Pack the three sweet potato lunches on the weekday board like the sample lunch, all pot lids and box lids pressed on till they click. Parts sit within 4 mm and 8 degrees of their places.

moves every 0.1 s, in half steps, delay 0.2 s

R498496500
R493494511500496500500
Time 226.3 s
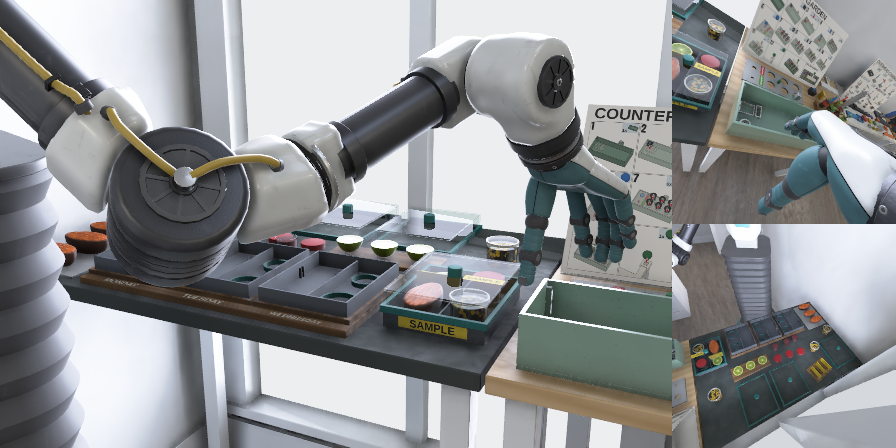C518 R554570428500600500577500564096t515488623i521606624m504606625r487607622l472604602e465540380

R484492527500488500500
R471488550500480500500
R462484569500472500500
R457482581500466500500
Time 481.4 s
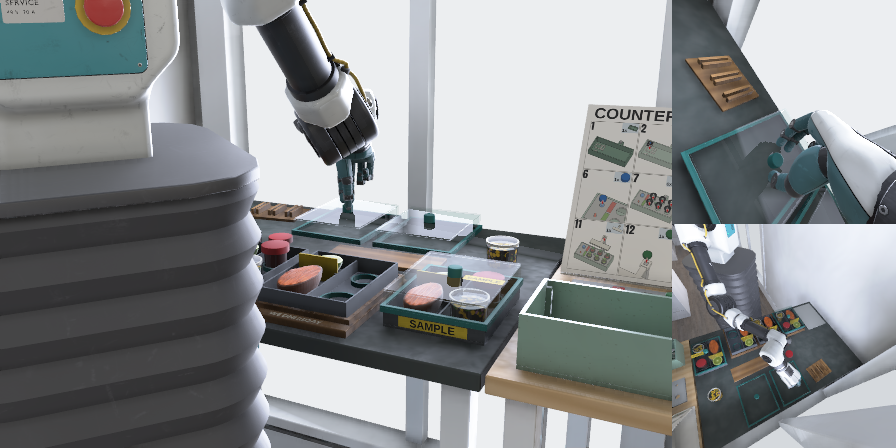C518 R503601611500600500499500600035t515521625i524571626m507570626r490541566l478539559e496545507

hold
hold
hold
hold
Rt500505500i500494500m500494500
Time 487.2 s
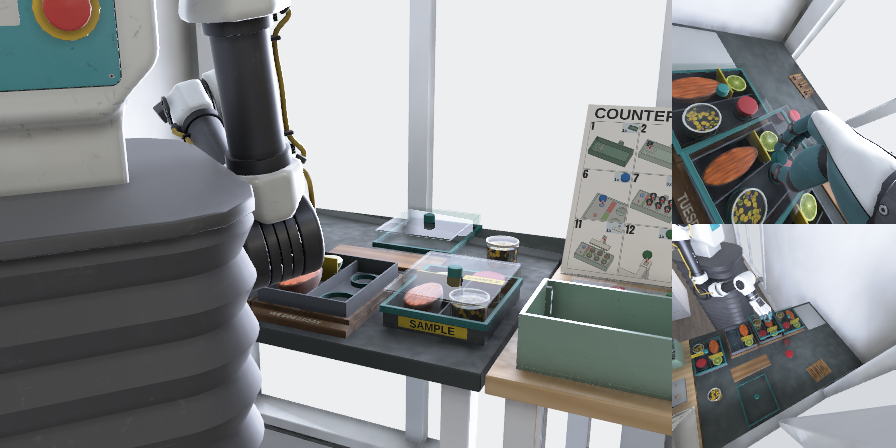C518 R457583535500600500497500600014t515532624i524561625m506561624r490542556l478542551e478566440

hold
hold
hold
R496510500500502498500
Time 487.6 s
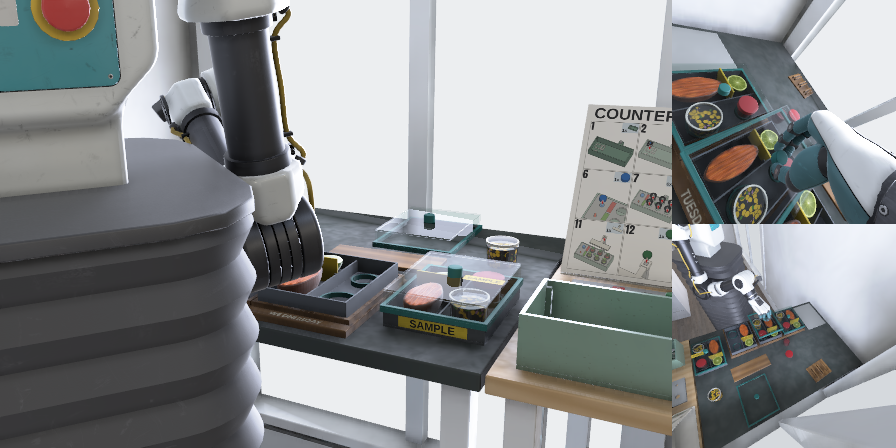C518 R457582533500600501497499600014t515532624i524561625m506561624r490542556l478542551e477567439

R494522496502502494500
R492532495501502492500
R492534495501502492500
R494532498502504494500
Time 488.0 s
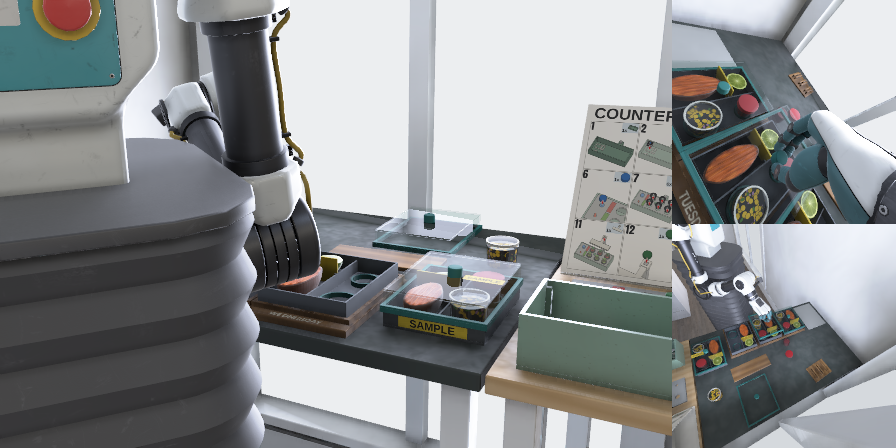C518 R457583534501600501498499600014t515532624i524561625m506561624r490542556l478542551e476567438

R498526498
R498518500
R500510500
R506504502
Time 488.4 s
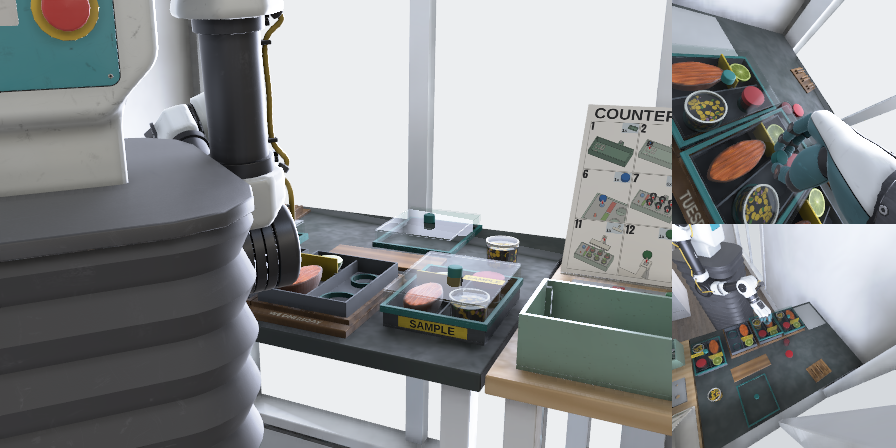C518 R456591533506600502500498600014t515532624i524561625m506561624r490542556l478542551e471567435

R510500503
R510498503
R504500502500500502500
R502502500498500506500
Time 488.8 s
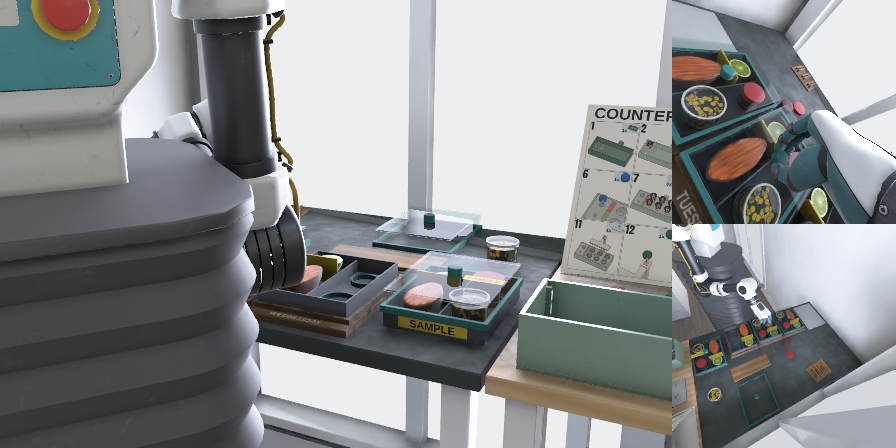C518 R457593534506600502500498600014t515532624i524561625m506561624r490542556l478542551e473567435

R502504500499500508500
R500502500499500508500
R496500498
R494500498
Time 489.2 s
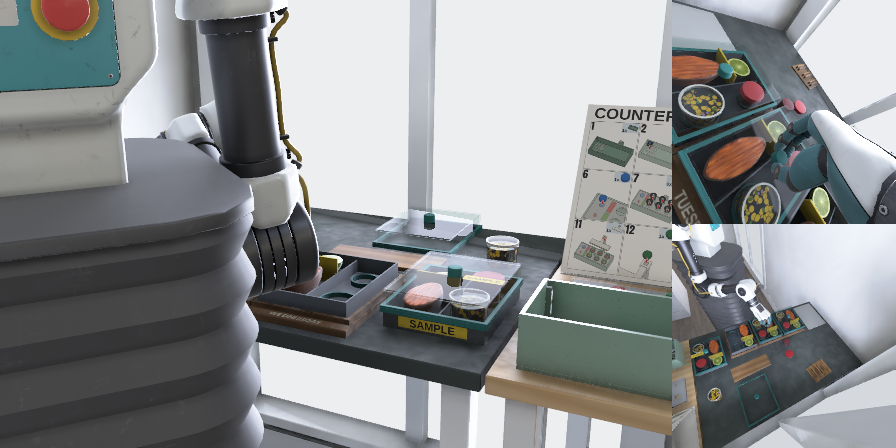C518 R458594534503600501500499600014t515532624i524561625m506561624r490542556l478542551e477567435

hold
hold
R498502498
R498508498
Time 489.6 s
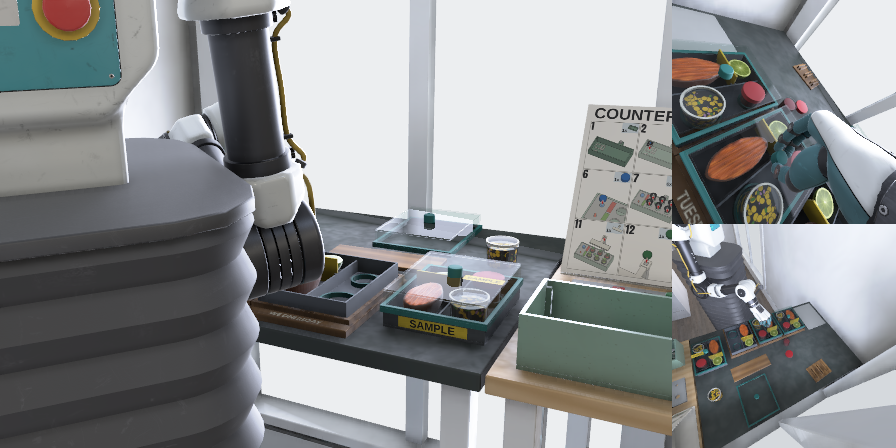C518 R458594534500600501500499600014t515532624i524561625m506561624r490542556l478542551e477567435

R498514498
R498520498
R498526498
R498530498
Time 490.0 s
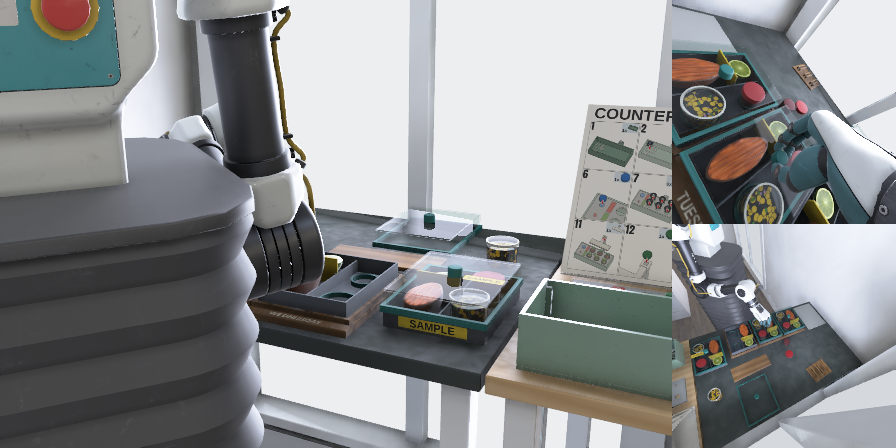C518 R457594534500600501500499600013t515532624i524561625m506561624r490542556l478542551e477567435

R498532498498500500500
R498530498
R498522498
R498512498
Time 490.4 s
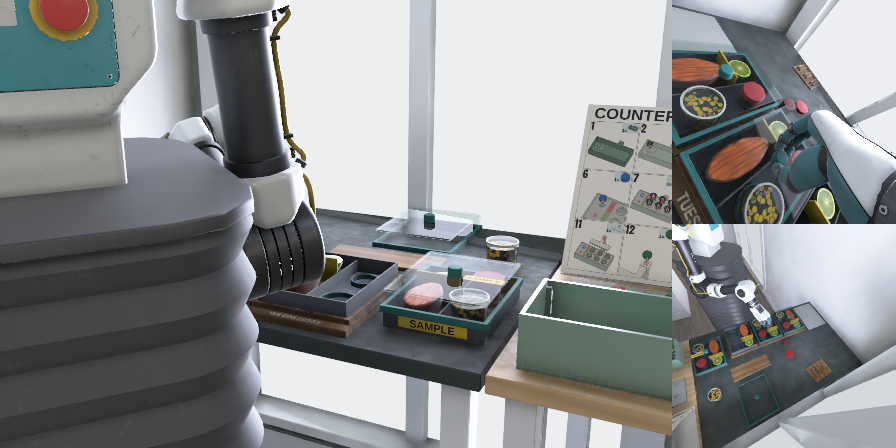C518 R457595534500600502500498600014t515532623i524561625m506561624r490542556l478542551e478567435

R498504498
R498496498
R498492498i499493498m500495498r500501500
R498488498
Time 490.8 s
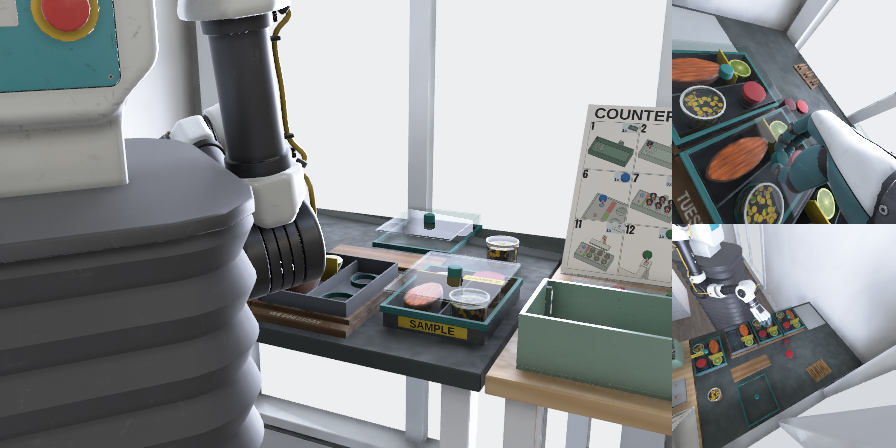C518 R457595534500600500500500600014t515532624i524561625m506561624r490542556l478542551e478567435

R498488498
hold
hold
hold
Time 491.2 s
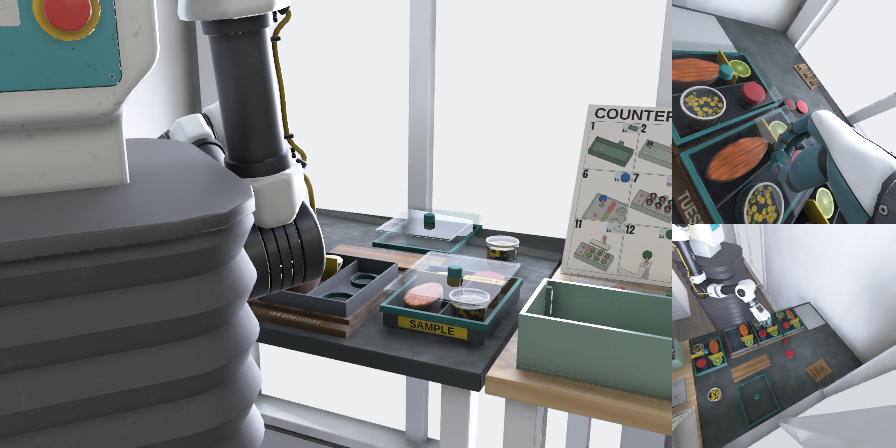C518 R457594534500600500500500600014t515533624i524561625m506561624r490543556l478542551e478567435

hold
hold
hold
R498498498
R498504498
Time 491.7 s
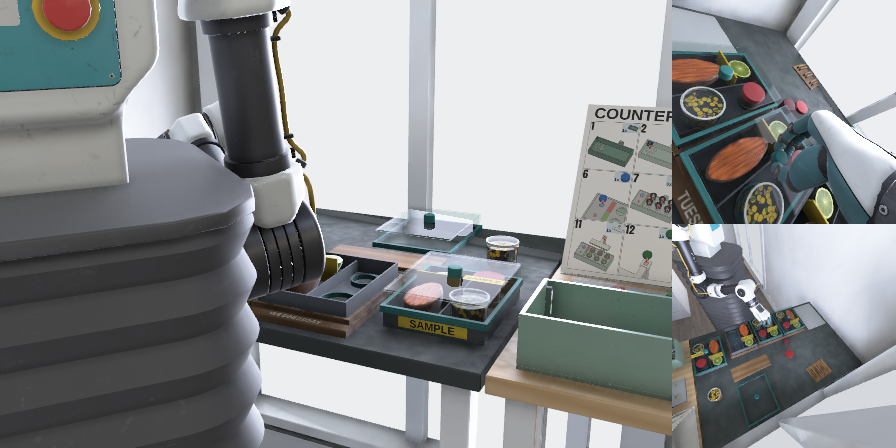C518 R457594534500600501500499600014t515533624i524561625m506561624r490543556l478542551e478567435

R498504498
hold
hold
hold
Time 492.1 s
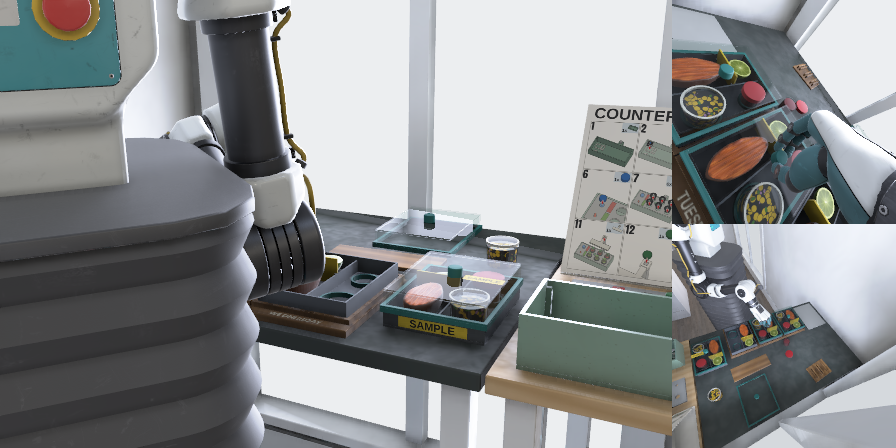C518 R457595534500600501500499600014t515533624i524561625m506561624r490543556l478542551e478567435

Rt501511497i498494498m500495498
Rt500504499i499498499m500498499
Rt500499500i500501500m500501500
Rt500497500i501503500m500503500
Rt500495500i501505500m500505500
Rt500482500i500517500m500518500r500498503l501498502
Rt500474500i499520500m500521501r500499503l500499503
Rt501474499m500515501r500498506l501498505
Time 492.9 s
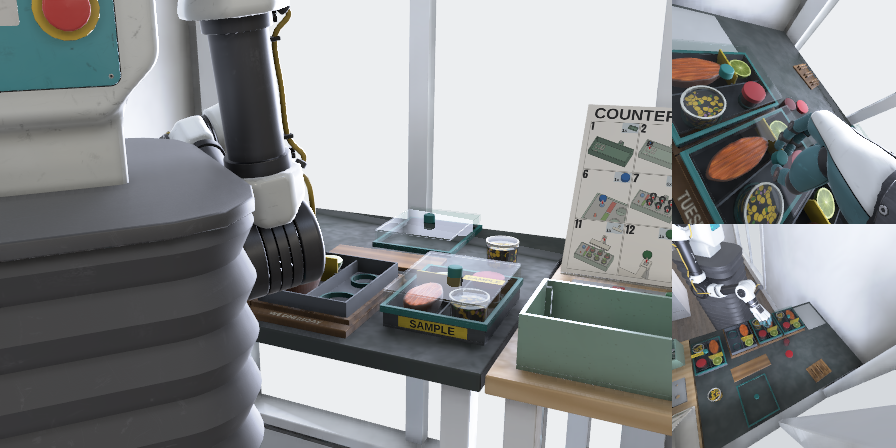C518 R457595534500600501500499600023t515529624i525566625m506566624r490543556l478542551e478567435

Rt501481498r500500504l500500504
Rt500496500r500500504l500500502
Rt499506501r500500502l500500502
Rt499509501m501502500r500500502
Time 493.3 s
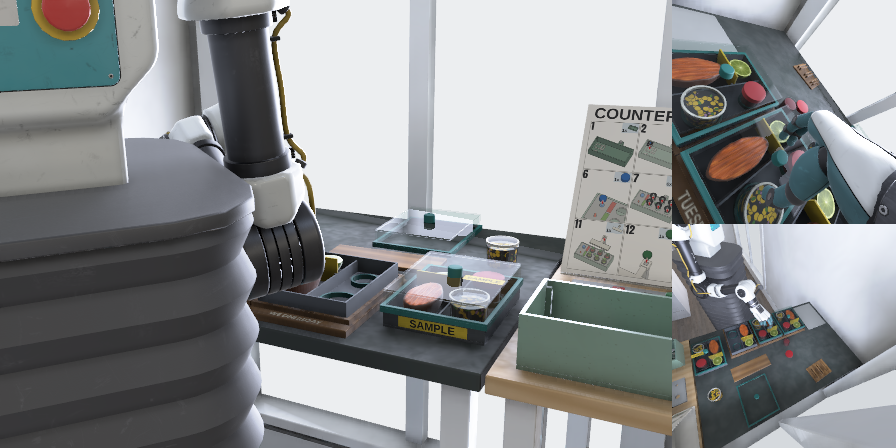C518 R457595534500600501500499600069t516500623i524584625m506583625r490541562l478540556e478567435

Rr500500502
Rm501502500l501500501
Rm500502500r500499501
R498494500l500500501
R498490500l500499501
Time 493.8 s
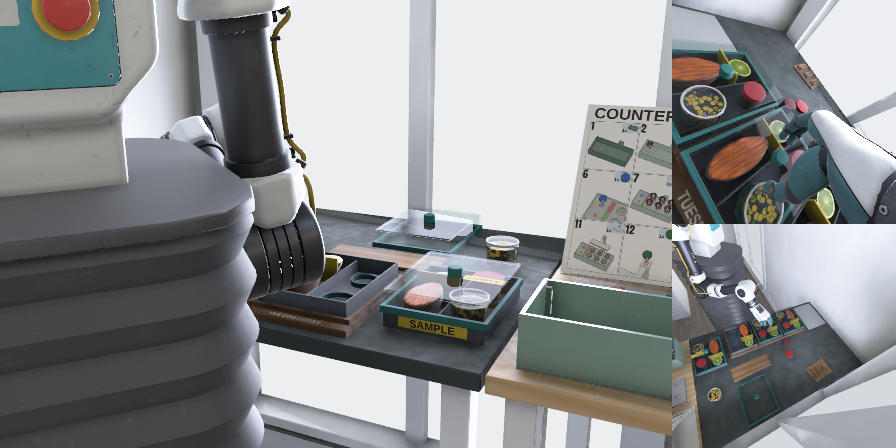C518 R457595534500600501500499600061t515508624i524584625m507584625r490541565l478540558e478567435

R498480504500498500500
R501472512m500499500
R506468532500496500500
R512472553500494500500
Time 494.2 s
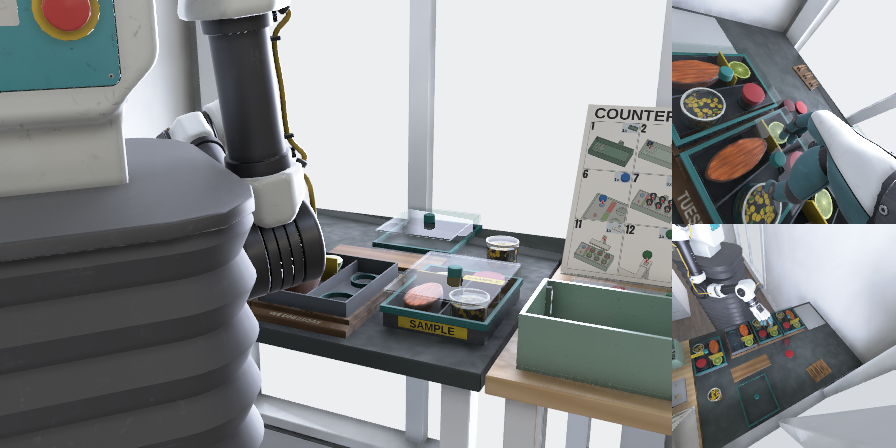C518 R457593534500600501500499600061t515509624i524584625m507586625r490540566l478539559e478567435

R517478581500492500500
R521484599500490500500
R521490609500490500500
R523494611500490500500
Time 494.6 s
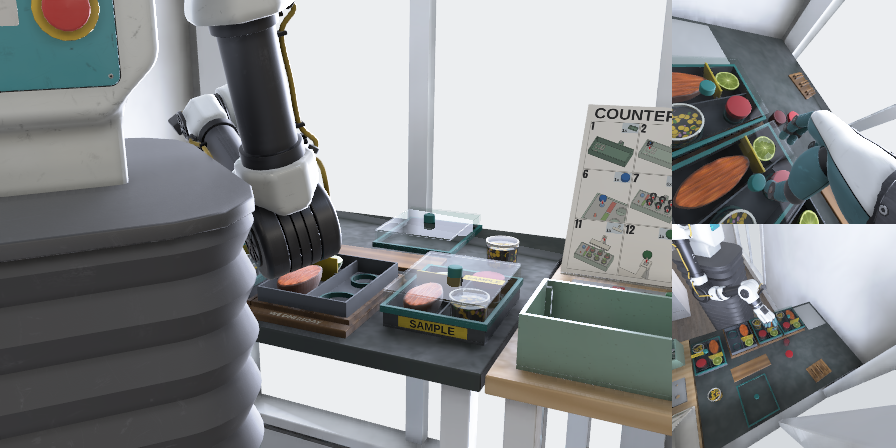C518 R460588546500600500495500600061t515509624i524584625m507585625r490540566l478539559e482565446

R523496611500488500500
R524498613502488500500
R523502611502490500500
R523510605502490500500
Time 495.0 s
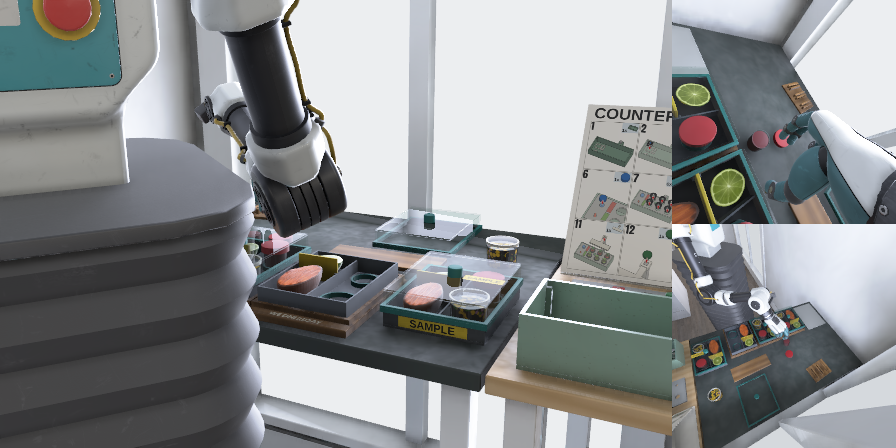C518 R465588567500600499488501599061t515509624i524584625m507585625r490540566l478539559e484558465

R518526585502490498500
R512540563502492498500
R504546534502494500500
R501540512502496500500
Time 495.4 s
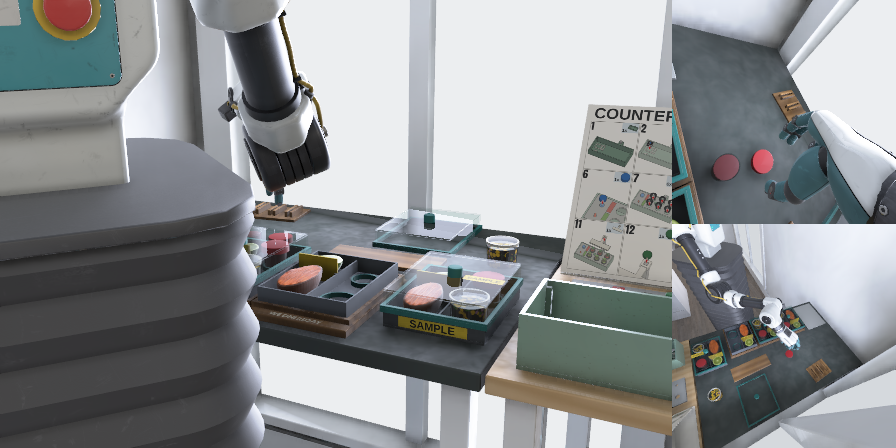C518 R469592587500600499481501598061t515509624i524584625m507585625r490540566l478539559e480548482

R500526498
hold
hold
hold
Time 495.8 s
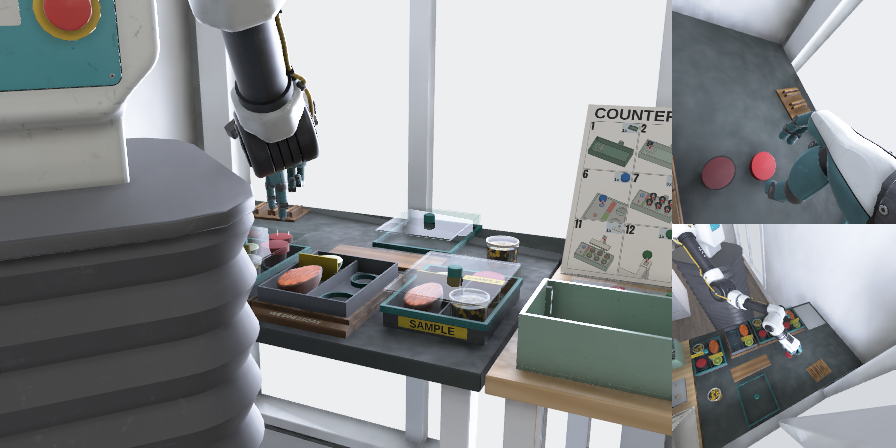C518 R470599590500600499479500598061t515509624i524584625m507585625r490540566l478539559e477545487

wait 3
R500494496
hold
hold
R500496496
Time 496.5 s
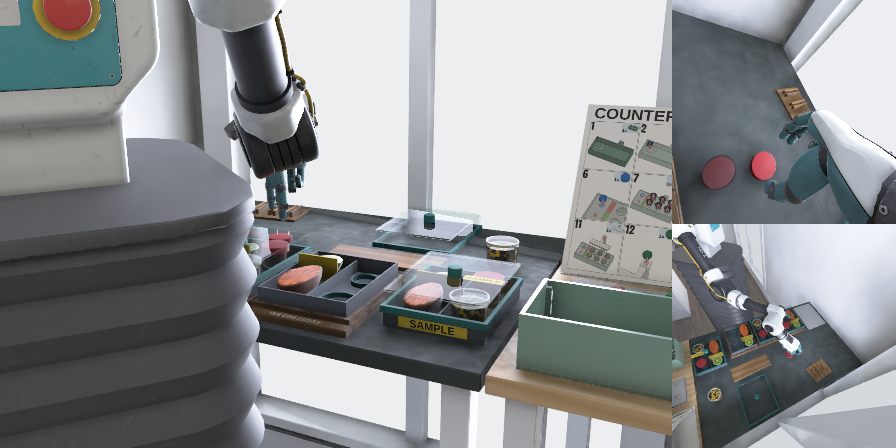C518 R470599590500600500479500598061t515509624i524584625m507585625r490540566l478539559e477545487

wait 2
R498508498
R498524498
R498538496500498500500
R500542496
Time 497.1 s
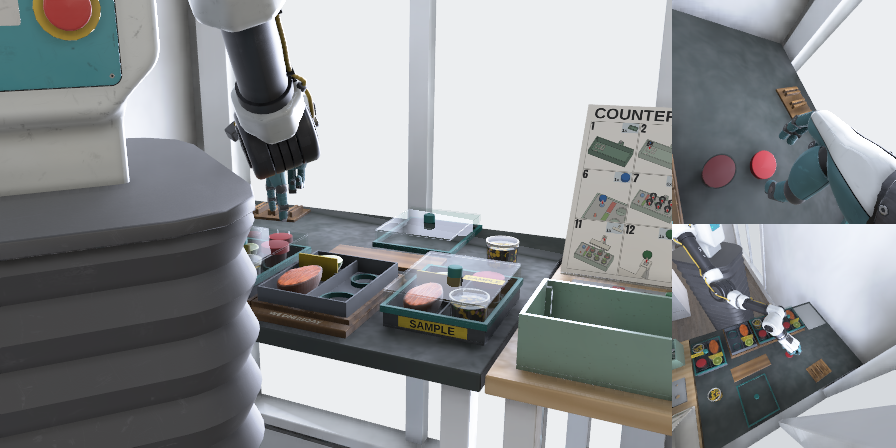C518 R470600589500600500479500598061t515509624i524584625m507585625r490540566l478539559e477545486

R500540496
R498534496
R498524498
R498518498
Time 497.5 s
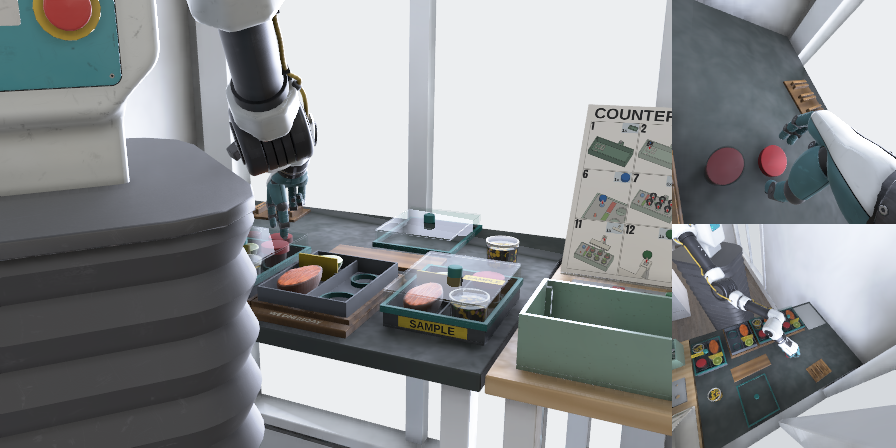C518 R470609589500600499478501598061t515509624i524584625m507585625r490540566l478539559e475544488

R500508498
hold
hold
R500498496t500507500i500494500m500494500
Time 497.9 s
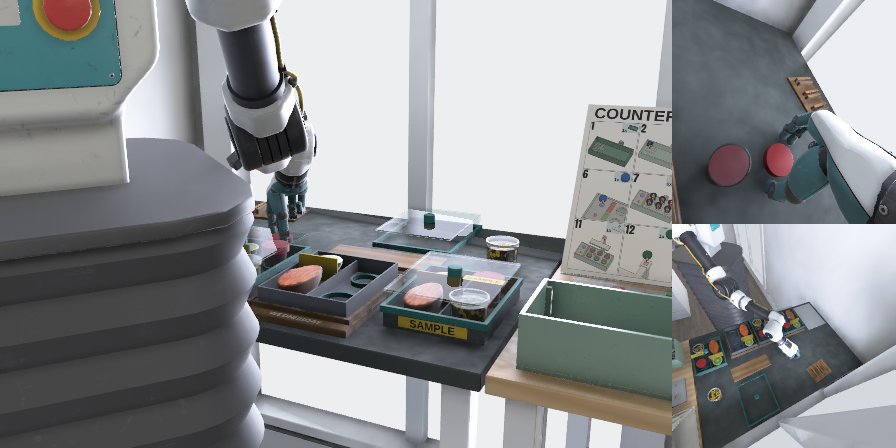C518 R470612590500600500478500598061t515509624i524585625m507584625r490540566l478539559e473543489

Rt500513500i500488500m500488500
Rt500513500i500488500
Rt501500500i500499500m500500501
Rt501505500i500501500m499500500r500500499l501500499
Rt501510499i499497500m500497499r500500497l501500497
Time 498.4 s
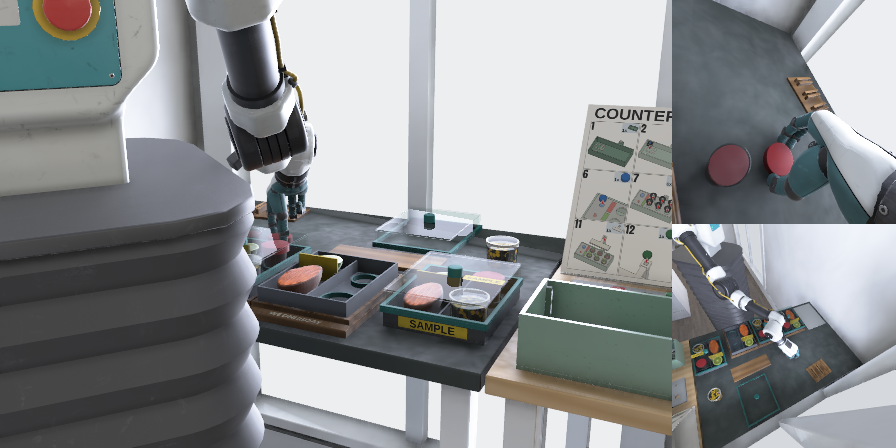C518 R470612589500600500478500598043t515517624i524575625m507575625r490540566l478539559e473543489

R500498496t501514498i499494499m500495498
R500488496t500512498r500500497l501500497
R500476496500498500500t500513498i500491499m500492499r500500497
R500458498500494500500m500492499l501501498
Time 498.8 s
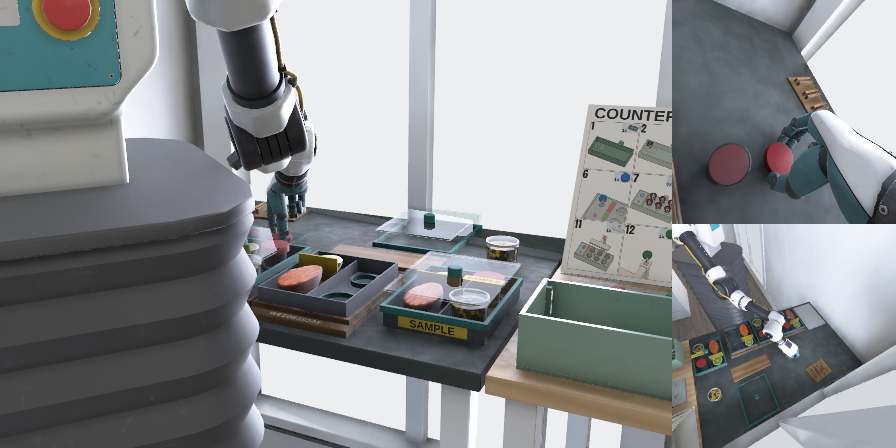C518 R470612589500600500478500598041t515520624i523576625m506576625r490540563l479539557e473543489

R498444496500490500500i499492499r500500497l500500498
R491430493500488500500
R481424483500486500500t501514497i499494499r500501497l500500498
R466438468500486500500
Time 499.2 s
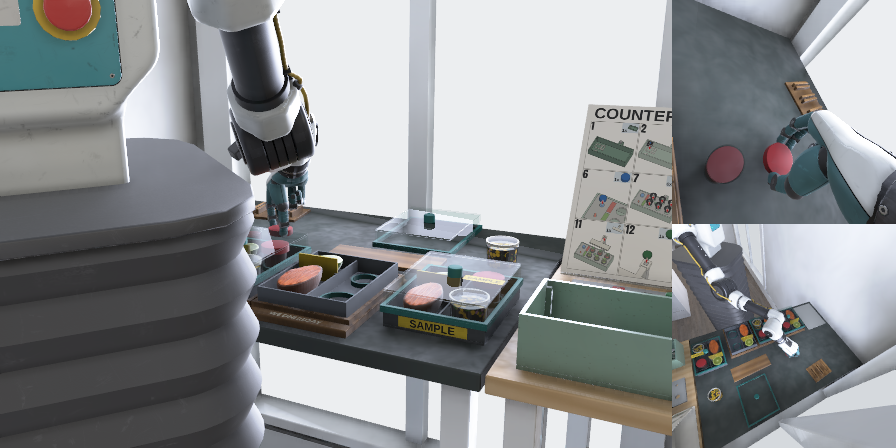C518 R470606589500600500475500597040t515519624i524574625m506574625r490540560l479539554e476545487

R453456457500486500500
R449478453500488500500r500501499l500501499
R460488465500492500500
R476496478
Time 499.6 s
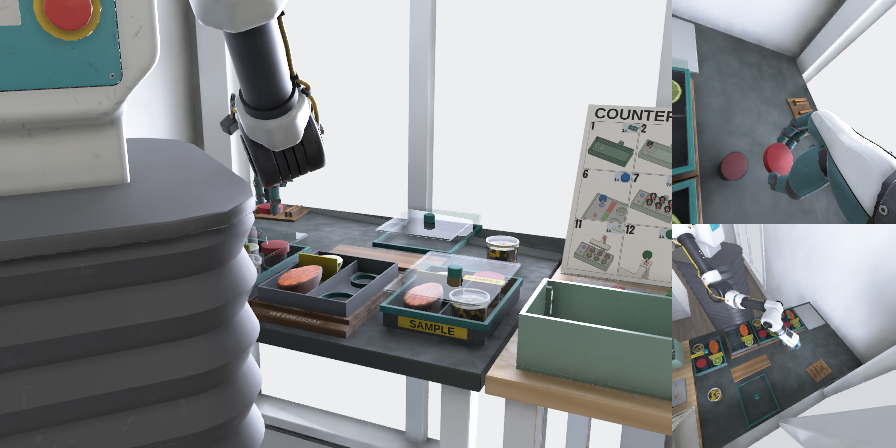C518 R464595584500600500466500594040t515519624i524574625m506574625r490541558l479539552e478548482

Rr499501499l500501499
hold
hold
R498496498500498500500
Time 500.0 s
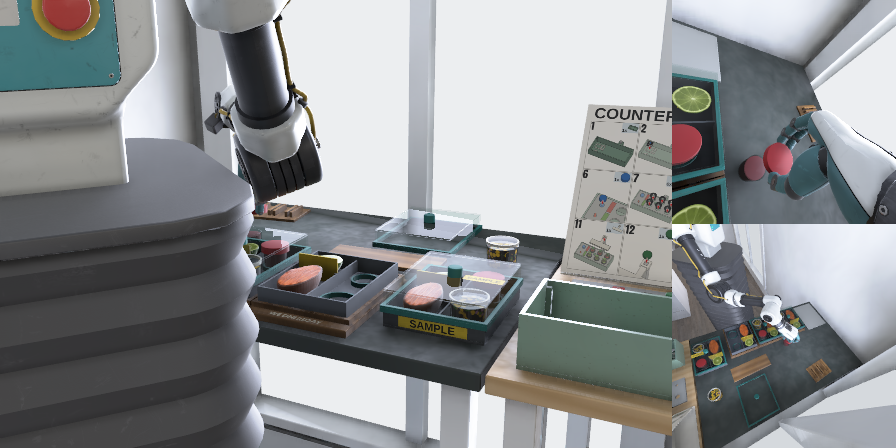C518 R459594580500600500463500593040t515519624i524574625m506574625r490542557l478540552e477551479

hold
hold
hold
R499504488508500503500t502526493i498487497m500487496r500501501l500500501
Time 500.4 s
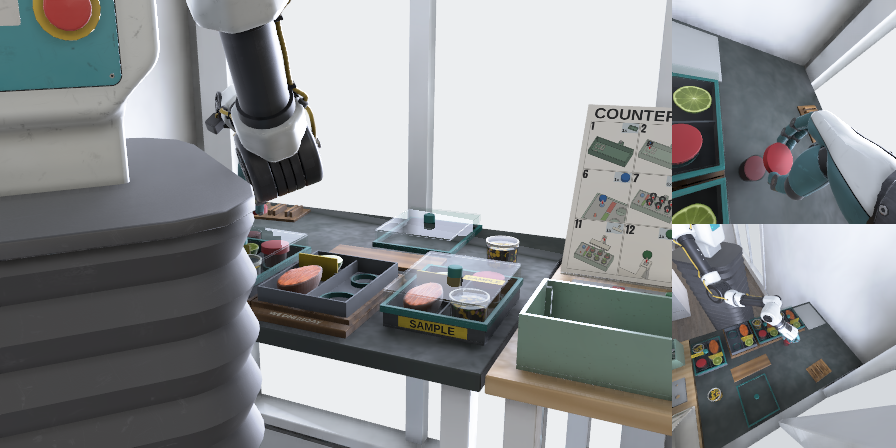C518 R459594580500600500462500593040t515519624i524574625m506574625r490542556l478541551e477551479

R496514476516500507500t504542484i498479494m499480492
R496524466523500511500t505547479i497475492m499476490
R494522466525500510500t506548478i497474492m499475490r500500499
R494522472521500509500l501501499
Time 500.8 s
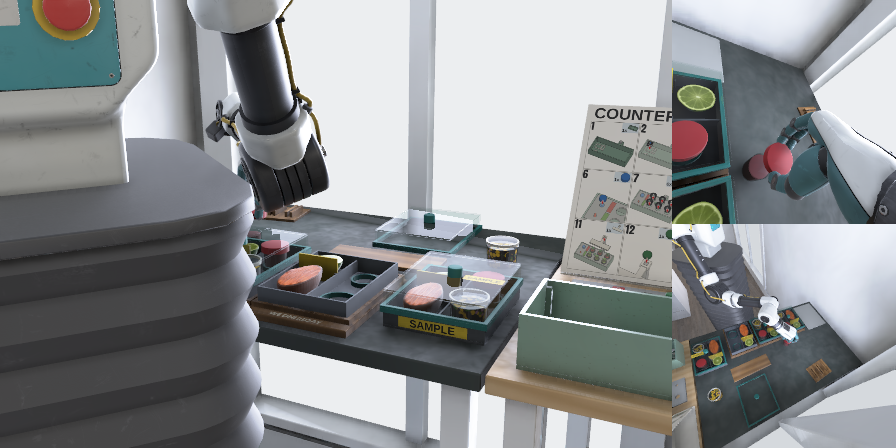C518 R459596578497600506462493592038t515520624i524574625m506574625r490543557l478541552e479553475

R495520482514500505500
R497516492
R498510498
R498504502
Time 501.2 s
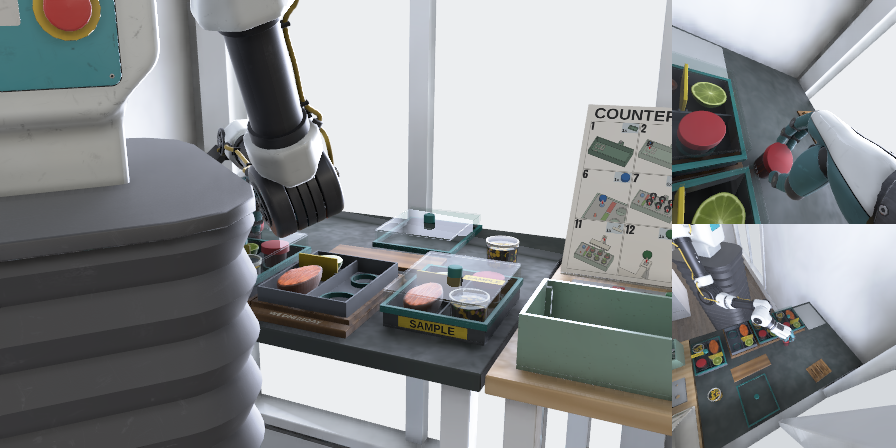C518 R458601574492598518463480591038t515521624i524574625m506574625r490543556l478542551e483558465

R496500506
R495500508490500495500
R495502508477500491500
R494502506471500488500
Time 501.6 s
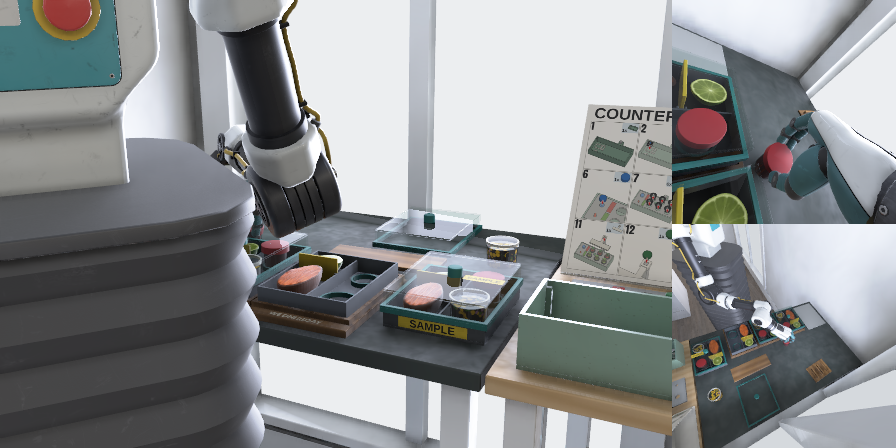C518 R457602575493598518463480591038t515521624i524574625m506574625r490543556l478542551e483559465

R496506502473500490500
R496502500484500493500
hold
hold
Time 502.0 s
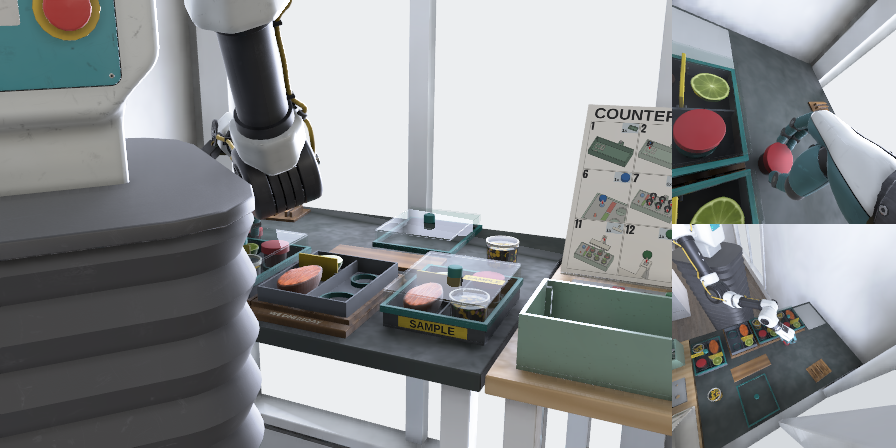C518 R457604576499600501462499593038t515521624i524574625m506574625r490543556l478542551e477555473

hold
hold
R500498498
R500500498
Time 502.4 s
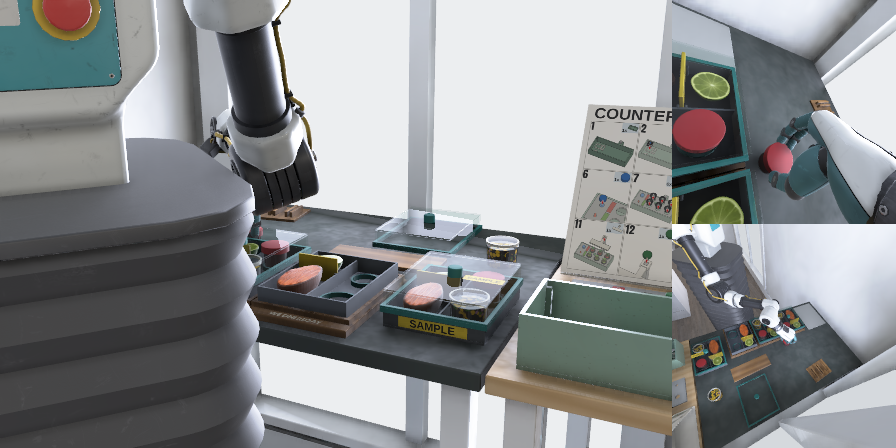C518 R457604575500600500462500593038t515521624i524574625m506574625r490543556l478542551e476554475

hold
hold
Rt502526493i498486497m500487496
Rt500499500i500499500m500499500
Rt500498500i500502500m500502500
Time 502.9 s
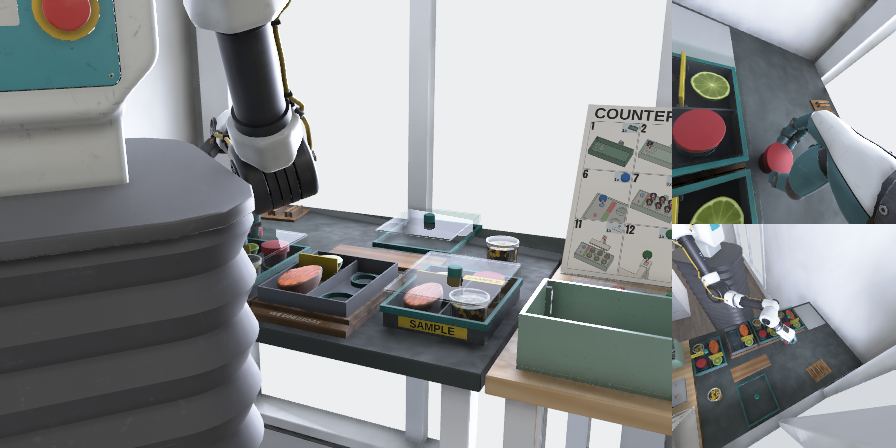C518 R457604576500600500462500593038t515521624i524574625m506574625r490543556l478542551e476554475

Rt500497500i500504500m500504500
R500498498t500491499i500509500m500509500r500499502l500499501
Rt501492500m500508500r500498504l501497503
Rt501496500i499502500m500502500r500499503l500499504
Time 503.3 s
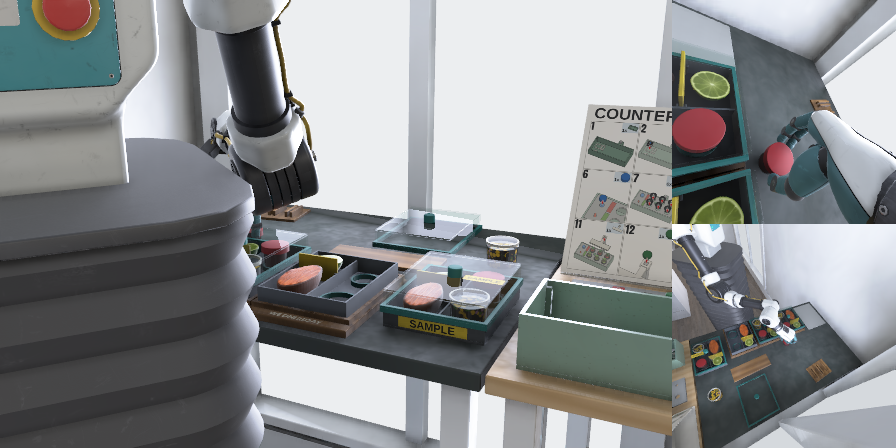C518 R457604576500600500462500593044t514517624i524576625m506576625r490543556l478542551e476554475

Rt500501500i499498500m500498500r500497504l500499503
R500492498t500503500r500499505l500501504
R500488498
R500482498r500501503l500500502
